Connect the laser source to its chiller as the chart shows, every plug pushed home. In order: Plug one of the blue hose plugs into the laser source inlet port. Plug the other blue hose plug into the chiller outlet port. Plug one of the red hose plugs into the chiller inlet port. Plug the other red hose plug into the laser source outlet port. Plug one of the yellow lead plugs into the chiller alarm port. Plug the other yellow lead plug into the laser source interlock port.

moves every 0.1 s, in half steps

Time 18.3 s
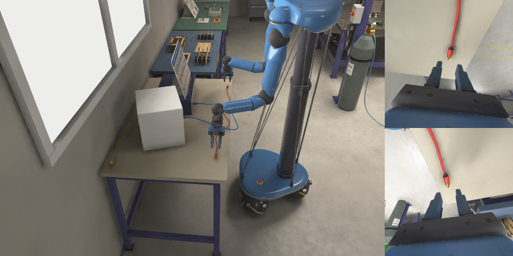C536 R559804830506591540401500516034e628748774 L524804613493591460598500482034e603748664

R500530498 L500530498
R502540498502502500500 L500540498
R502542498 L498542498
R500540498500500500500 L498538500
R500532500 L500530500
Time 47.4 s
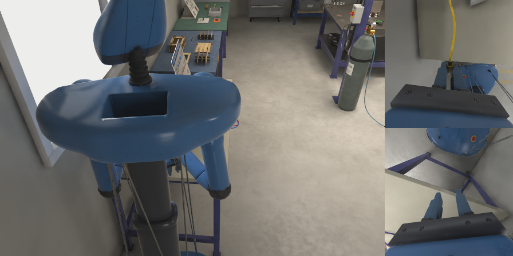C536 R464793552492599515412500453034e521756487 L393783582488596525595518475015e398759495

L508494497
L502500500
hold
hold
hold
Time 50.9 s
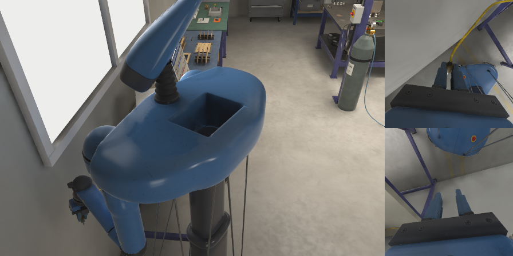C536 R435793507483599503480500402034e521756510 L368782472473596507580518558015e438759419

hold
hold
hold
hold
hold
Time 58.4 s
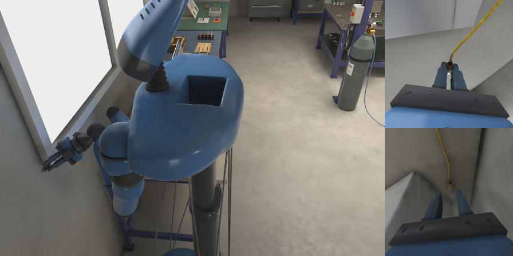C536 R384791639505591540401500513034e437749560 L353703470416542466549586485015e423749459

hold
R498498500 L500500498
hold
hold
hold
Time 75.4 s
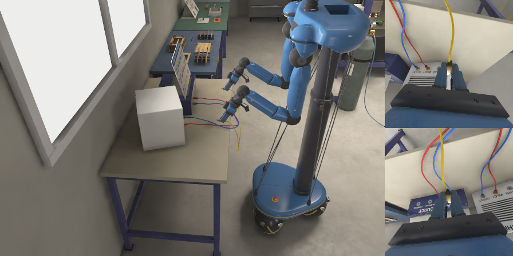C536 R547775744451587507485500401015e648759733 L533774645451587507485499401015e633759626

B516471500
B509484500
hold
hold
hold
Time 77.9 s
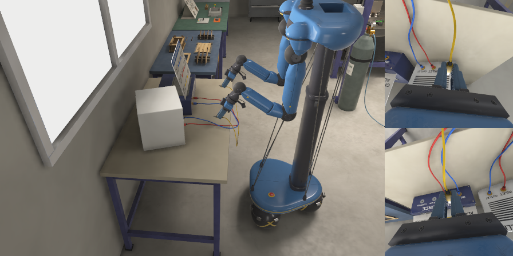C536 R544774752450587508485500401015e645759742 L530774653450587507485500401015e630759635

hold
hold
hold
hold
hold
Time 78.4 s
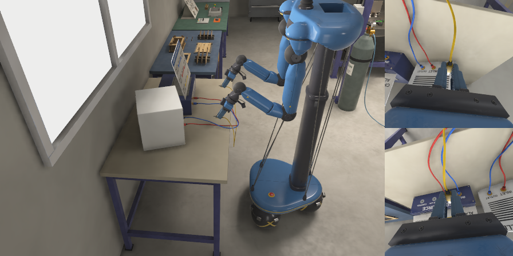C536 R544774752450587508485500401015e645759742 L530774653450587507485500401015e630759635

hold
hold
hold
hold
hold
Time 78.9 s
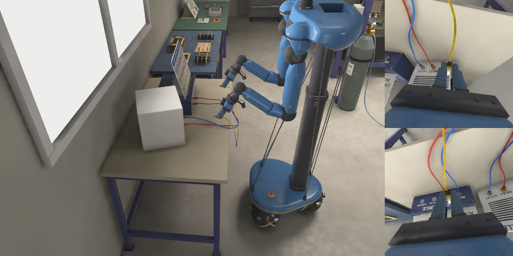C536 R544774752450587508485500401015e645759742 L530774653450587507485500401015e630759635

R493506509 L492506503500498500500
R482516520500498498500 L481516506500494498500
R466528537 L463528511500490496500
R451540554500498496500 L446540517500486496500
R440552567499496494500 L432552522501482494500
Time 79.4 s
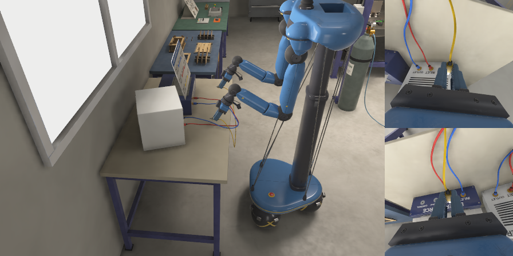C536 R538780760452588507487500401015e638759743 L523780655452588504493500400015e623759636

R433558574499496494500 L423560525501480494500
R431558576501496494500 L419562527501478494500
R433556576501496494500 L421562525501478494500
R435556574500496496500 L424558521501480494500
R436552568500496496500 L428552520501482494500
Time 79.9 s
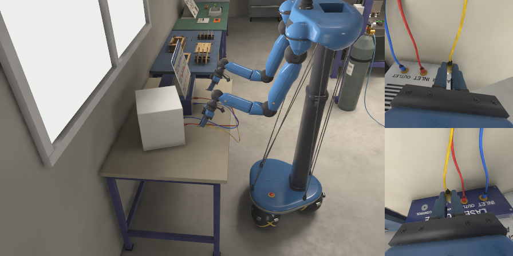C536 R519797781457590503491500400015e619755751 L501797662458591495513500401015e602755643

R439544557500496496500 L435542512500486496500
R442536541 L443532505502492498500
R452526524 L456520498
R461514508502500500500 L468512495
R474506500 L480506494
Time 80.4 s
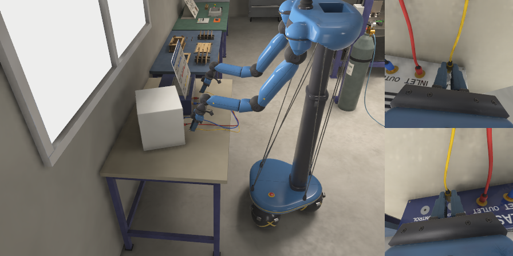C536 R505806791459591503493500400015e603748759 L487806664461592492520500402015e587748647

R484502499 L488502495
R494502499
L498500500
L500500500
hold
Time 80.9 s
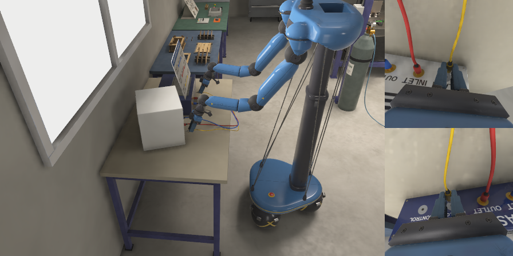C536 R503807791459591503493500400015e600746759 L485806664461592492520500402015e585747647

hold
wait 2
L502498502
R502498502
hold
hold
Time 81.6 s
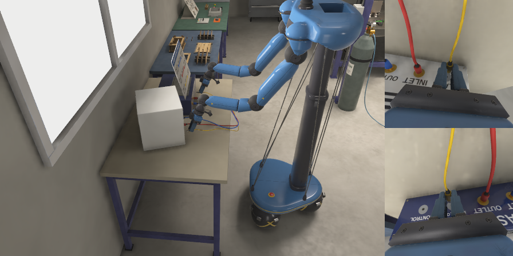C536 R503807791459591503493500400015e601746759 L485806664461592492520500402015e585747647

hold
R498500498 L496500498
R494500499 L494500497
R490500499 L490500497
R488500499 L488500497
R488500499 L486500497
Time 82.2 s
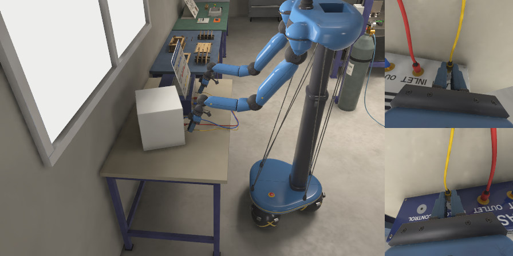C536 R501807791459591503493500400015e599745759 L483807663461592492520500402015e583746647

R486498501 L486500497498498502500
R486498501 L488500497
R488498499 L488498497
R492498499500500502500 L490498497
R492500499 L490500497
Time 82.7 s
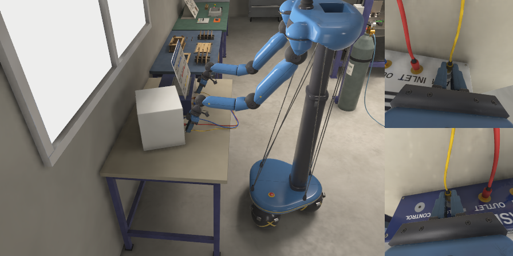C536 R498807791459591503493500400015e596743760 L480807663460591491520499402015e580744648

hold
hold
R492500499 L492500497
R488500499 L488500497500500502500
R484500501 L484500497
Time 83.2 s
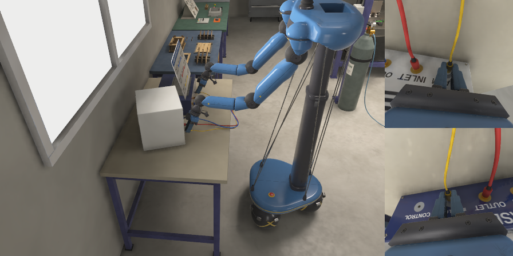C536 R497807791459591503493500400015e595742761 L479807662460591491520500402015e579744648

R482500500 L482500496
R478500500 L478500494
R474500500 L472500493500500504500
R472500499 L470500493
R472500501 L474500494
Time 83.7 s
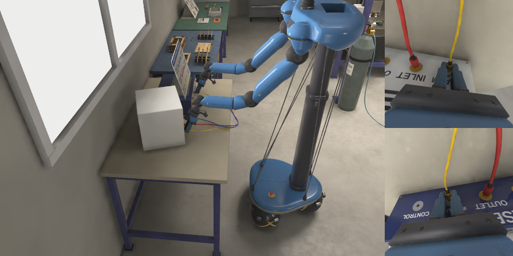C536 R495807791460592503493500400015e591740762 L478807662461592492520500402015e576741648

hold
L476500496
hold
hold
R484500499 L484500497
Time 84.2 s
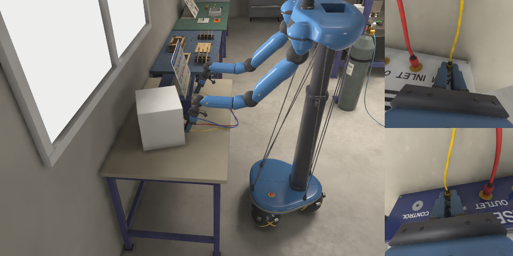C536 R495807791461592503493500400015e591739762 L478807662462592492520500402015e576741648

R492498499 L492500497500500504500
R498498498500498502500 L498500500500500502500
R502498498 L504500500
R502498496 L504500500
hold
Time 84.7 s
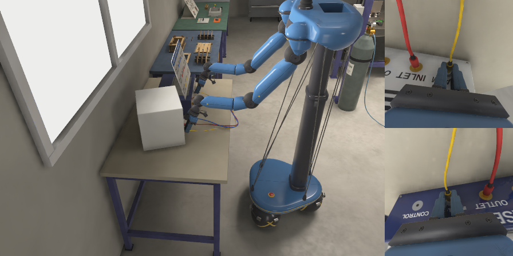C536 R495807791460592503493500400015e593741761 L478807662461592492520500402015e578743648

R500498498 L502500498
R496498498 L498500498
hold
hold
hold
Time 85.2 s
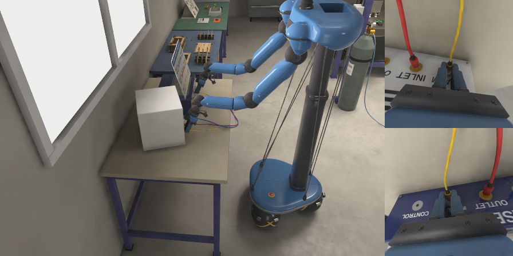C536 R495807791460592503493500400015e593741761 L478807662461592492520500402015e578743648

R500498498500500500519 L500500500500500500519
hold
hold
hold
hold
hold
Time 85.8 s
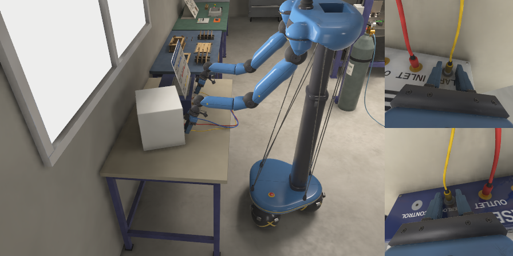C536 R495807791460592503493500400034e592741761 L478807662461592492520500402034e578743648

hold
R502494500 L504494500
R506488501500500500522 L506486501500500500522
R514476499 L512476501
R520466500 L520466504
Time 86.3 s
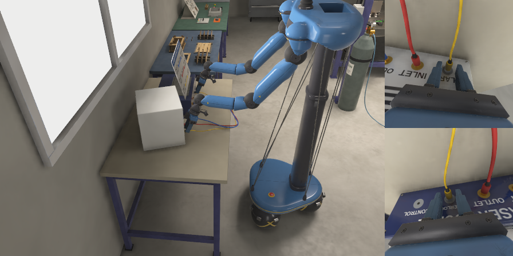C536 R497804791460592503493500400034e594742761 L479804662461592492520500402034e579744647

R532456499 L532456507
R546452498 L545450510
R558448497 L559448513
R569448496 L567450516
R567454496 L565456516
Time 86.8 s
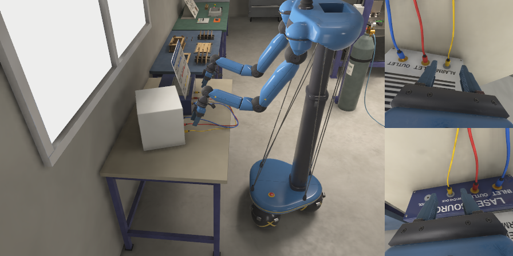C536 R510790790460592503493500400056e606750757 L492791665460591492520500402056e591750647

R558462497500500500500 L557462513
R542474500 L541474508
R524486500 L524486504500500498500
R510496499 L510494503
hold
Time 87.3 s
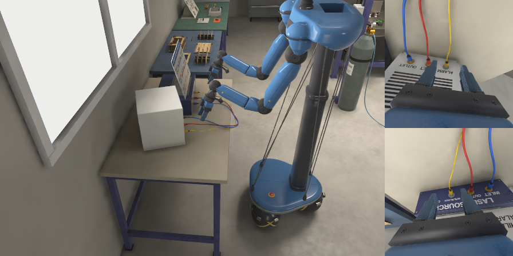C536 R520784789460591503493500400056e614753755 L502784667461592492520500402056e597753646

hold
hold
R500498500
hold
hold
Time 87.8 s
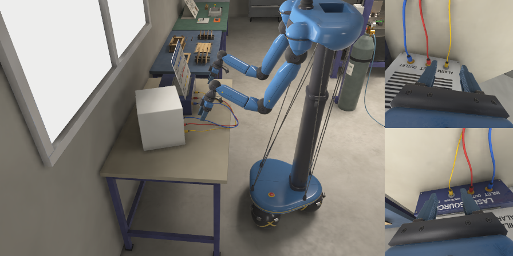C536 R520784789460592503493500400056e613753756 L502784667461592492520500402056e597753646

hold
hold
hold
hold
hold
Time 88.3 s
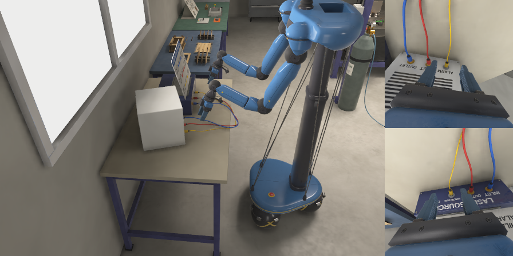C536 R520784789460592503493500400056e613753756 L502784667461592492520500402056e597753646

done
